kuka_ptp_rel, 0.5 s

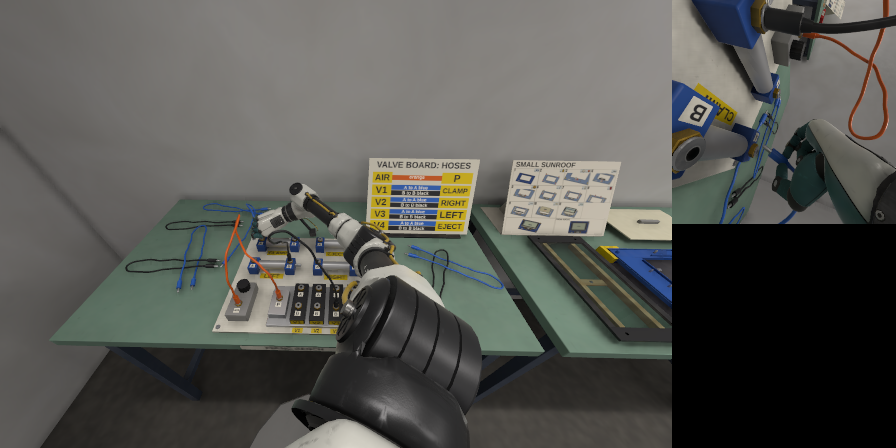R joints 22 52 62 110 -61 -145, 556 -520 98, 88 -8 -47, 10 100 0, 2, tips 19 34 107, 18 57 108, 6 45 62, -11 43 55, -22 42 50. Torso joints 409. Base. Head -64 40. Camera 32 -83 660, 32 -68 -65, -90 -43 1

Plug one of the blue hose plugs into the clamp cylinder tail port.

PTP_REL {A1 0.71, A2 -0.28, A3 -0.70, A4 -0.44, A5 -0.43, A6 -0.14}
GRIP(0.4)
SET_thumb({thumb_x 0.2, thumb_y -0.9, thumb_z 0.0})
SET_middle({middle_x 0.0, middle_y -0.2, middle_z 1.0})
